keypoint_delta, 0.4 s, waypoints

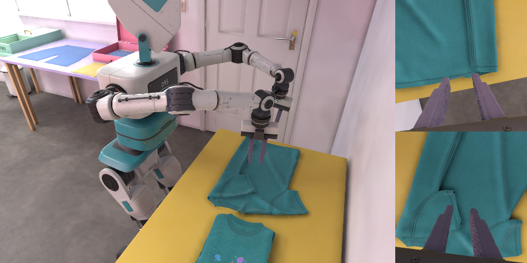R 219 697 875, 0 100 0, 98 0 -19, 30. L 320 699 1120, -12 99 6, -89 -13 43, 40. Base. Camera 811, -1 54 84, 100 1 0

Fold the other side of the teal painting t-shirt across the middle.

R500501500500499500500499500 L500500500 B519500500
